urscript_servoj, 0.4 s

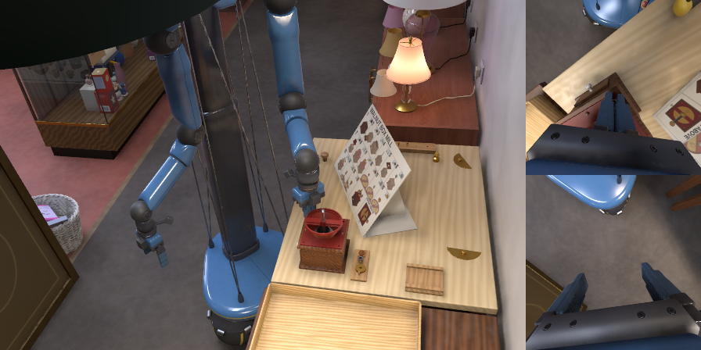R joints 78 -10 71 0 -62 0, 132 -449 726, 0 0 -100, 98 22 0, 94. L joints -27 16 79 1 -94 26, 482 5 922, 0 -1 -100, 2 100 -1, 8. Torso joints 831. Base. Camera 1556 -715 2111, -70 37 -61, 53 84 -10
servoj([1.3533, -0.1684, 1.2475, 0.0000, -1.0756, -0.0049]) # right
rq_move(0) # right
servoj([-0.4758, 0.2738, 1.3775, 0.0118, -1.6482, 0.4557]) # left
rq_move(234) # left
set_torso([0.831])
set_base([0.000, 0.000, 0.0000])

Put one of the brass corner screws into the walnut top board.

servoj([-0.4760, 0.2738, 1.3721, 0.0115, -1.6431, 0.4556]) # left
rq_move(207) # left
set_base([0.000, 0.000, 0.0002])
